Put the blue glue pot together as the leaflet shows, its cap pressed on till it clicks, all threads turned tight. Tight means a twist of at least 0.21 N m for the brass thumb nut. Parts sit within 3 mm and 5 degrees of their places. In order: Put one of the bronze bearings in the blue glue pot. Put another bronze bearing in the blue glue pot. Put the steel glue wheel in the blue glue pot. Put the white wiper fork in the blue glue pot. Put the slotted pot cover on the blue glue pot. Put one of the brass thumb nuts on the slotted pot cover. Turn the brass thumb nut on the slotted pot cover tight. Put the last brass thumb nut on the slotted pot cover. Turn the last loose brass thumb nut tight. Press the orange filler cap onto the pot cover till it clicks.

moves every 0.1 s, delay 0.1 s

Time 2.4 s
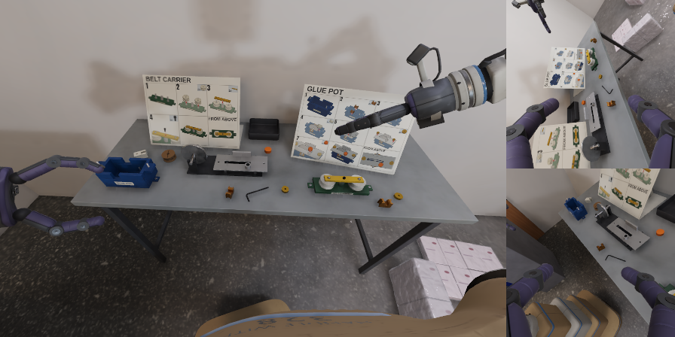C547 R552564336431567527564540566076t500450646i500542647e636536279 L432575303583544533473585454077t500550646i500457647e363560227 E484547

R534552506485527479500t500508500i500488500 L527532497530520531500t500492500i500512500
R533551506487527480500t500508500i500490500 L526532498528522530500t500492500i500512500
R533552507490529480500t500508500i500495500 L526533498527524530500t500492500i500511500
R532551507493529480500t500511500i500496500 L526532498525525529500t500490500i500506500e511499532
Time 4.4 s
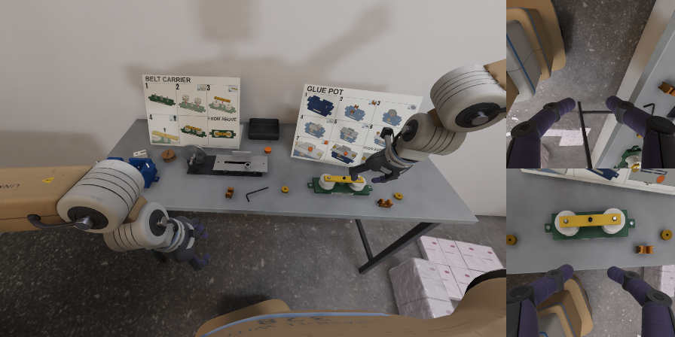C547 R581609342505594534599500486040t500472646i500528646e614507299 L469626301522595524480481596036t500527646i500474646e403548281 E484547

R499497498 L499498498
L499497497
R499497498
hold
L499499499
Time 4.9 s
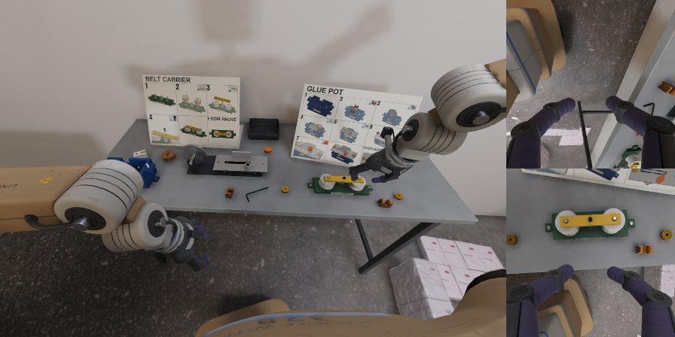C547 R581608342505594534599500486040t500472646i500528646e614507299 L469626301522595524480481596036t500527646i500474646e402547281 E484547

hold
B501498498
B504493493
B509485485
B514476477
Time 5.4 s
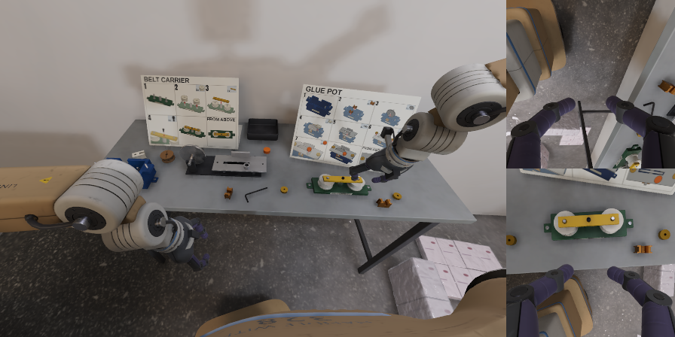C547 R581608342505594534599500486040t500472646i500528646e616507300 L469626301522594524480480596036t500527646i500474646e405547284 E484547

B519467469
B523459461
B526454455
B529447449
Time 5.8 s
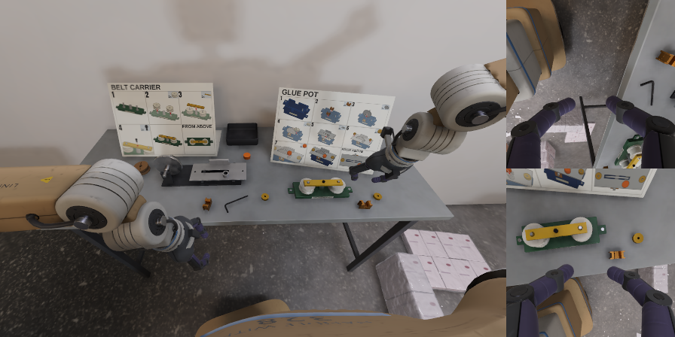C547 R581609342505594534599500486040t500472646i500528646e618507299 L469626301522595524480481596036t500527646i500474646e406547286 E484547

B531442445
B533439442
B533439441
B534437440
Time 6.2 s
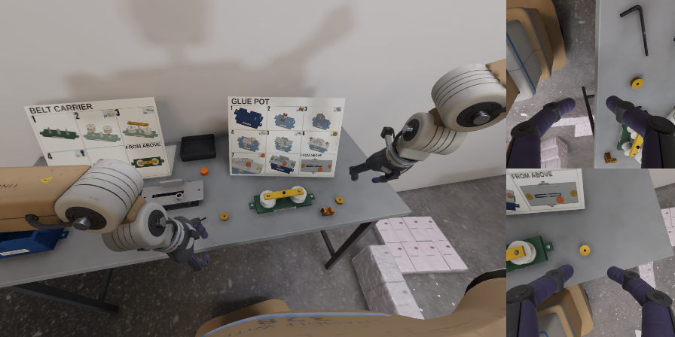C547 R581609342505594534599500486040t500472646i500528646e618507299 L469626301522595524480481596036t500527646i500474646e406547286 E484547

B533439442
B531443446
B529447449
B526453455
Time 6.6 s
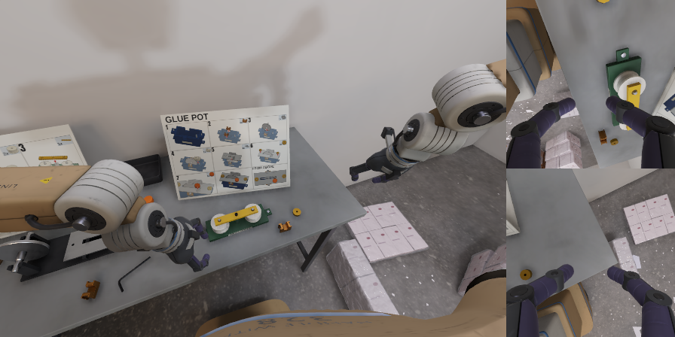C547 R581609342504594534599501486040t500472646i500528646e617507298 L469626300522595524480481596036t500527646i500474646e405547285 E484547

B523459460
B519467468
R499498498 B514475476
B510483484
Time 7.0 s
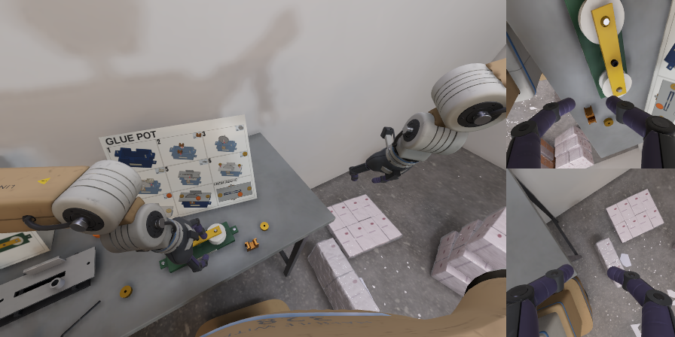C547 R580609341504594534599501486040t500472646i500528646e615506298 L468626300522595524480481596036t500527646i500474646e402547282 E484547

B504493493
hold
hold
hold
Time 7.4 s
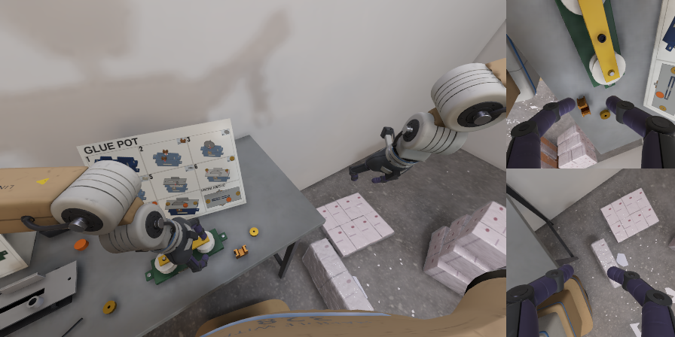C547 R580608342505594534599500486040t500472646i500528646e614506299 L468626300522595524480481596036t500527646i500474646e402547281 E484547

hold
hold
hold
hold
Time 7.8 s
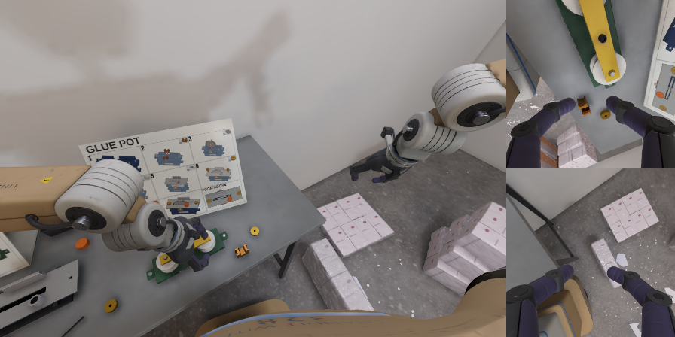C547 R581609342505594534599500486040t500472646i500528646e614507299 L469626301522595524480481596036t500527646i500474646e402547281 E484547

L506500500499498499500
L516502502497495497500
L531506505494491495500
L541509507492488493500
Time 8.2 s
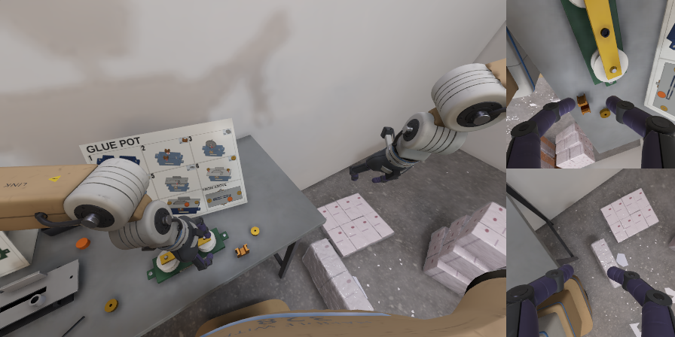C547 R581608342505594534599500486040t500472646i500528646e614507299 L474627302523595522475484595036t500527646i500474646e408549283 E484547

L543514507491488493500
L535517506493490494500
L523517503496493496500
L511514501498496498500
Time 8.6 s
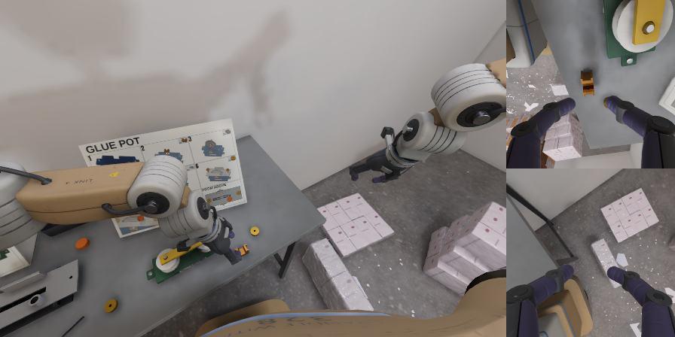C547 R581609342505594534599500486040t500472646i500528646e614507299 L490634305529595514459499591036t500527646i500474646e419556285 E484547

L503507499
L500502499
hold
hold
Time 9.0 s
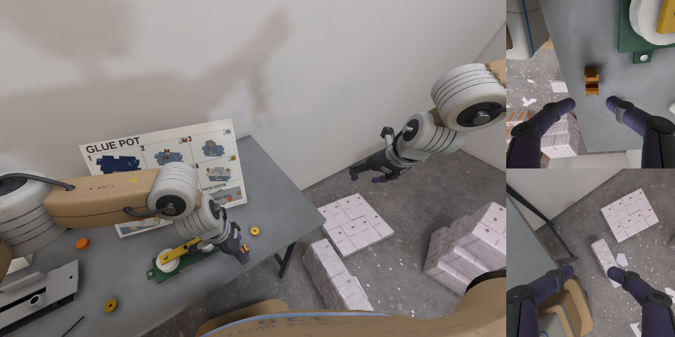C547 R581608342505594534599500486040t500472646i500528646e614507299 L492637305529595514457500590036t500527646i500474646e421558285 E484547

L498504499
L496510500
L496516500
L497518500
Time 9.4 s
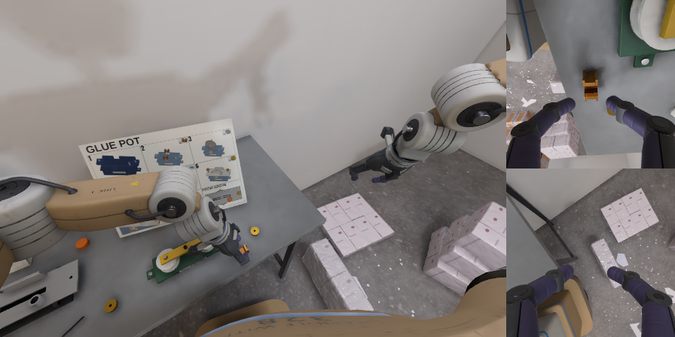C547 R581608342505594534599500486040t500472646i500528646e614507299 L491641306529595514457500590036t500527646i500474646e420561284 E484547

L498515499
L499510499t500495500i500505500
L499504498
Lt500495500
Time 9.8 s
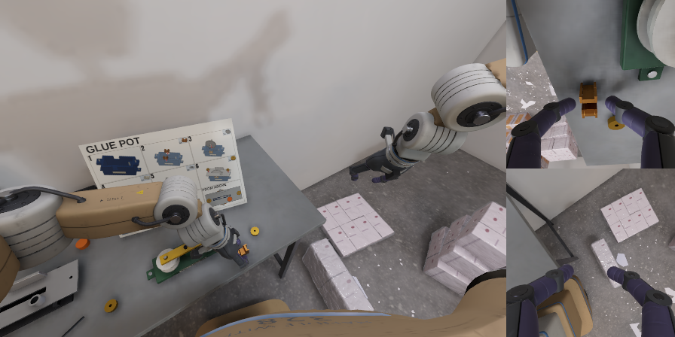C547 R581608342505594534599500486040t500472646i500528646e614507299 L491646306529595514457500590030t500523646i500477646e420564283 E484547

Lt500495500i500505500
Lt500495500i500505500
Lt500495500
Lt500495500i500505500
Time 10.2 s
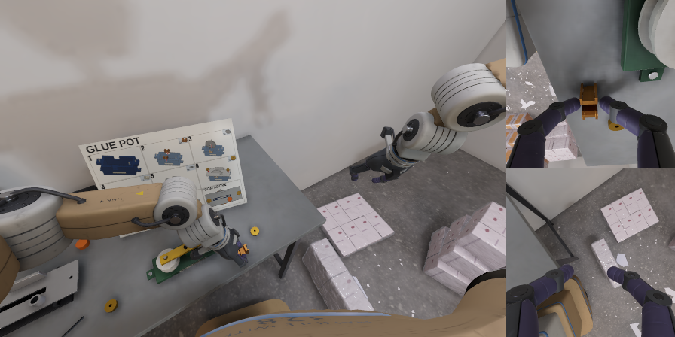C547 R581608342505594534599500486040t500472646i500528646e614507299 L491646306529595514457500590019t500517646i500482646e420564283 E484547

Lt500495500i500505500
Lt500495500i500505500
Lt500497500i500500499
Lt500496498i500506497
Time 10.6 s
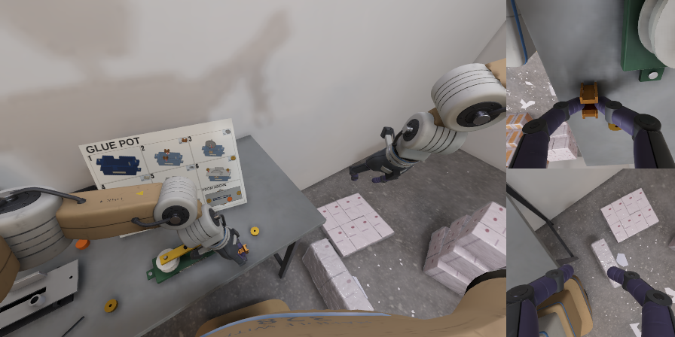C547 R581608342505594534599500486040t500472646i500528646e614507299 L491646306529595514457500590010t500512646i500485646e420564283 E484547

Lt500493496i500511495
Lt500494497i500511496
hold
Lt500495498
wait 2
L500494499
L498487499500499500500
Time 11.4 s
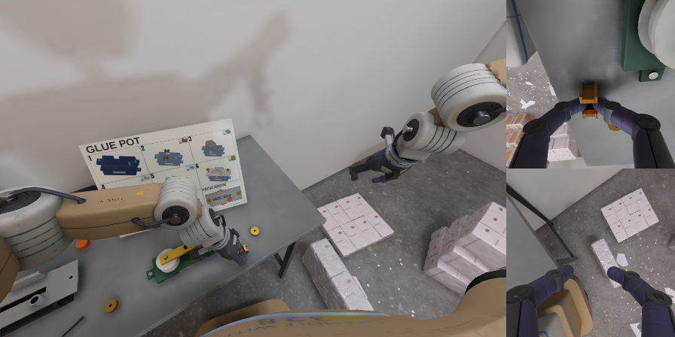C547 R581608342505594534599500486040t500472646i500528646e614507299 L491646306529595514457500590007t500511645i500487645e420563283 E484547

L492476499500497500500
L484468499500495500500
L472462499501492501500t500493497i500511496
L460460499501489501500t500492497i500514495e469471498
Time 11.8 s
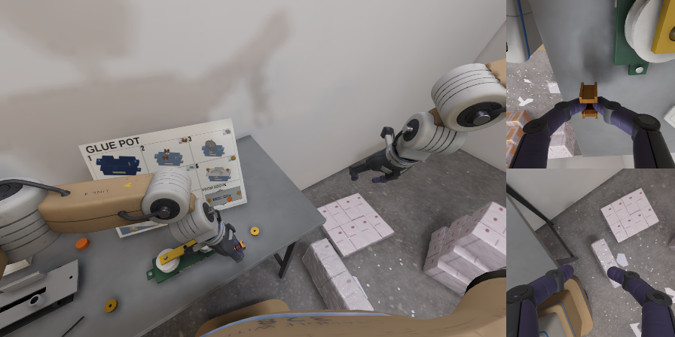C547 R581609342505594534599500486040t500472646i500528646e614507299 L486636306529595516452500588007t500511645i500487645e414557284 E484547

L452460499501487501500t500490496i500516493e465462495
L448461499500485501500t500489495i500518492e461459490
L444464499500481501500t500488494i500520490e461456485
L443469499499478501500i500521489e463462480
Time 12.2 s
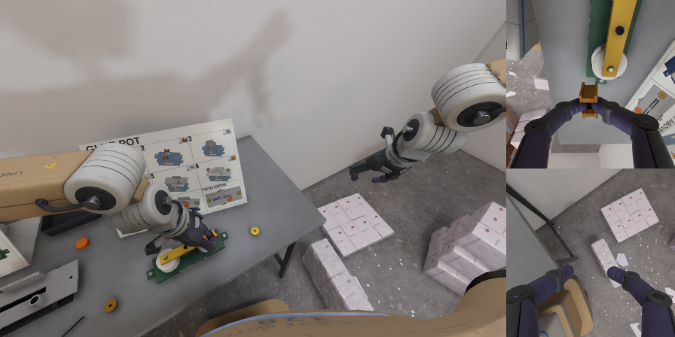C547 R581609342505594534599500486040t500472646i500528646e614507299 L467620306523594523436497576003t500509644i500488646e397540279 E484547

L439473499498474501500e463464475
L438477500498472501500e467472473
L435481499499470501500e468474469
L436482499500469500500e471478467
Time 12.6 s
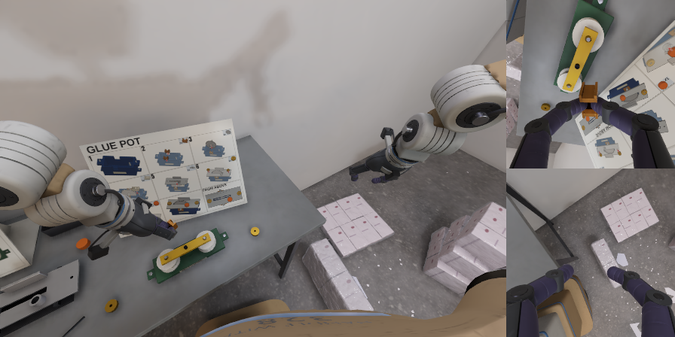C547 R581609342505594534599500486040t500472646i500528646e614507299 L441610307513595529412497547003t500508644i500488646e383528268 E484547

L436484499500468499500e474482466
L435486500500466499500e477485467
L436489500499465499500e482491472
R500499499 L435493500499463499500e487491476
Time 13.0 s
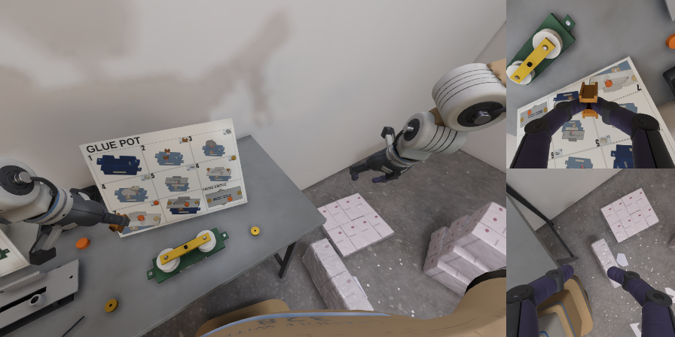C547 R581608342505594534599500486040t500472646i500528646e615507299 L414604307500595532400499501003t500508644i500488646e373521254 E484547

L435496500499461498500e490494480
L436496501501460499500e491500484
L442497500502464500500e494503490
L448497500502468500500e496504494
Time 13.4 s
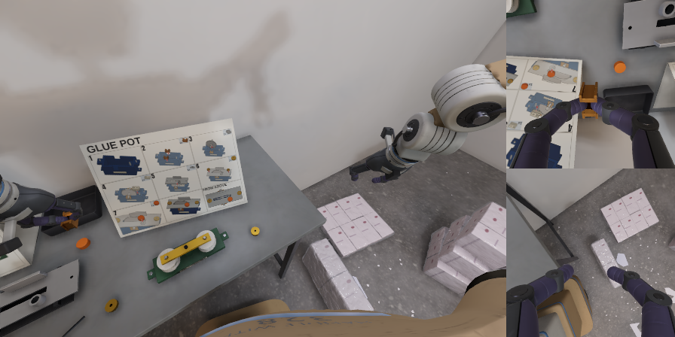C547 R581609342505594534599500486040t500472646i500528646e615507299 L387602308486595527415502448003t500508644i500488646e369521246 E484547

L462497500502476500500e498502497
L476498499502485501500
L489498499501493501500
hold
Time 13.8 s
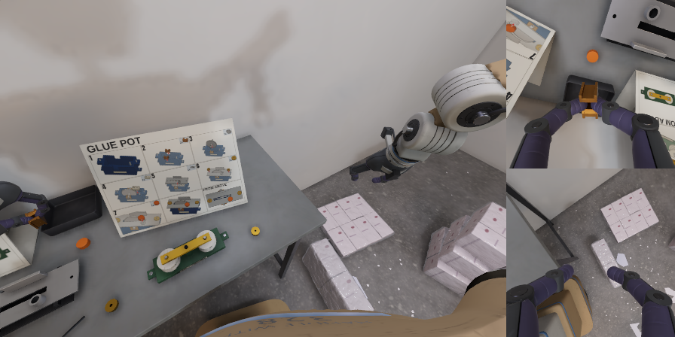C547 R581608342505594534599500486040t500472646i500528646e615507299 L372602308479595524435504424003t500508644i500488646e368522244 E484547

hold
hold
hold
hold
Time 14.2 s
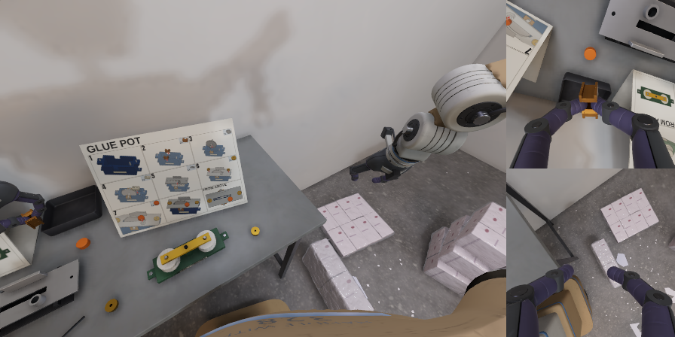C547 R581608342505594534599500486040t500472646i500528646e615507299 L372602308478595524435504424003t500508644i500488646e368521244 E484547

L501498500
L502498500
hold
L501499499
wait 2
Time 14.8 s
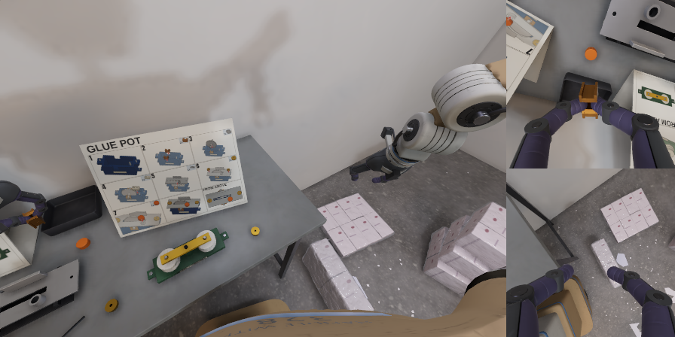C547 R581608342505594534599500486040t500472646i500528646e615507299 L372602308478595524435504424003t500508644i500488646e368521245 E484547

B501503503
B503511514
B506524529
B508537544
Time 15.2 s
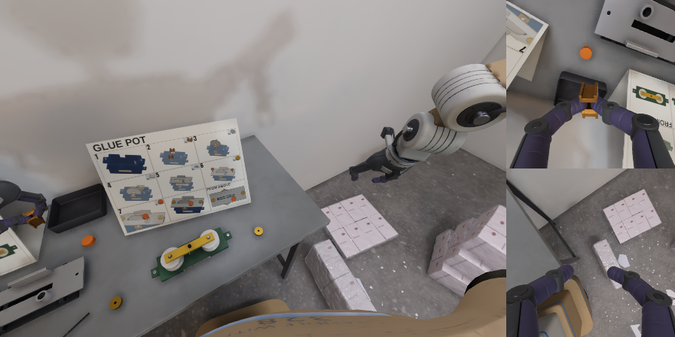C547 R580609342504594534599501486040t500472646i500528646e612507299 L371601308477595524435503424003t500508644i500488646e365522244 E484547

B510546555
B511554565
B511559571
B512562573
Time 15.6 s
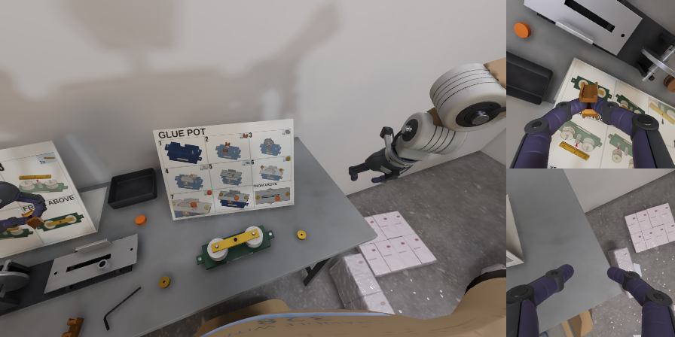C547 R581609342505594534599500486040t500472646i500528646e614507298 L372602308478595523435504424003t500508644i500488646e368522244 E484547

B512561572
B511555566
B509547557
B508538545
